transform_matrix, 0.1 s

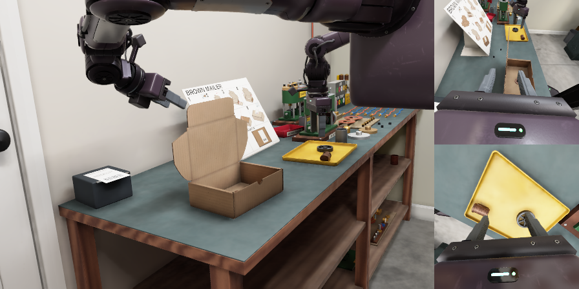R 464 -467 93, 0 1 -100, 70 -71 0, 75. L 546 129 274, 0 -87 -50, -100 1 0, 46. Base. Camera -139 782 397, 63 -74 -24, -77 -64 -6
right matrix: 0.714 0.700 0.000 0.464 0.700 -0.714 0.006 -0.467 0.005 -0.004 -1.000 0.093; gripper: 0.075
left matrix: -0.006 -1.000 -0.003 0.546 -0.499 0.006 -0.866 0.129 0.866 -0.004 -0.499 0.274; gripper: 0.046
base: 0.000 0.000 0.000

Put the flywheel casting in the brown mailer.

right matrix: 0.755 0.655 0.000 0.469 0.655 -0.755 0.007 -0.517 0.004 -0.005 -1.000 0.090
left matrix: -0.006 -1.000 -0.003 0.546 -0.499 0.006 -0.866 0.129 0.866 -0.003 -0.499 0.274
